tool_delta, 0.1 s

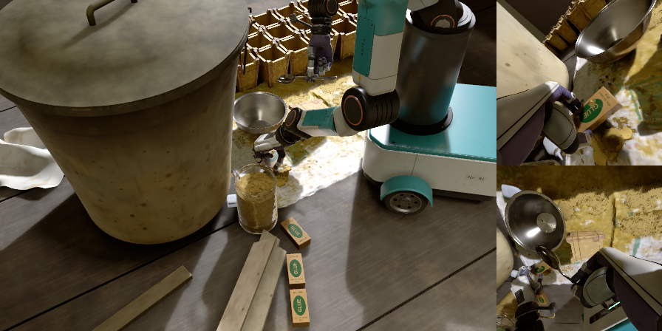R 149 979 1298, -24 29 -93, 16 95 26, 0, tips 16 41 121, 24 54 121, 6 54 122, -8 29 64, -17 31 56. L 9 1152 1104, -5 99 -12, 87 -2 -49, 36, tips 15 -19 122, 24 -71 123, 6 -71 122, -8 -28 65, -16 -31 57. Camera 1204, -3 72 69, 100 4 0

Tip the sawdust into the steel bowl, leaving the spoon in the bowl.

R500500500t501510496i499495499m500495498r500500499l500500501 L506456498508500508485t501490498i499508499m500504499r500500498l501500501
